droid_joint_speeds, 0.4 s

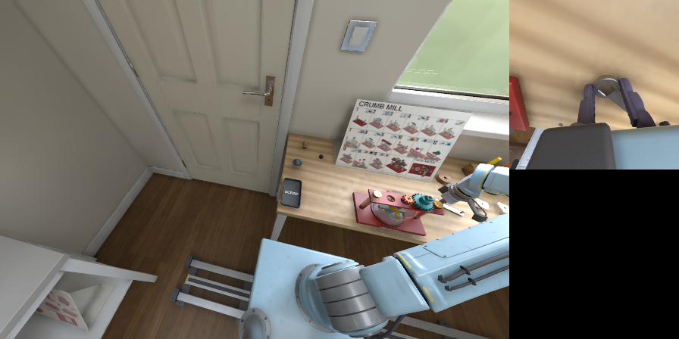R joints 64 59 29 76 -48 61 -78, 478 -464 13, 1 0 -100, 56 -83 1, 33. Torso joints 461. Base. Camera 12 201 660, 58 14 -80, 23 -97 0

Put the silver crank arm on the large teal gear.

[0.00, -0.02, 0.00, 0.00, 0.01, 0.02, -0.01, 1.00, 0.000, 0.000, 0.000, 0.000]
